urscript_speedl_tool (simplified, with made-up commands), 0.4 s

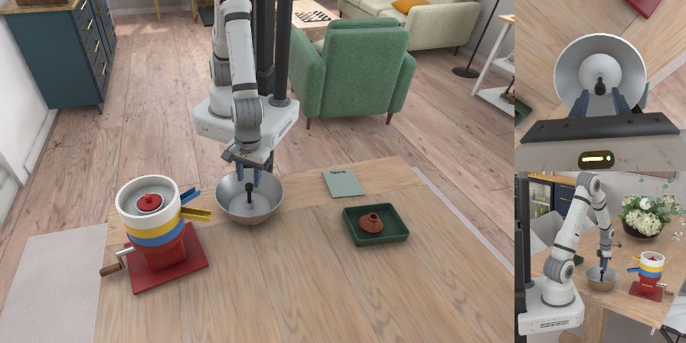R -23 625 678, 0 100 1, -88 0 47, 42. Base. Camera 756, 0 66 75, 100 0 0

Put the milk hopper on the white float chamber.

speedl(in_tool([0.002, 0.000, 0.133, 0.00, 0.00, 0.00]), a=5)
rq_move(157)
set_base([0.000, 0.000, 0.000])
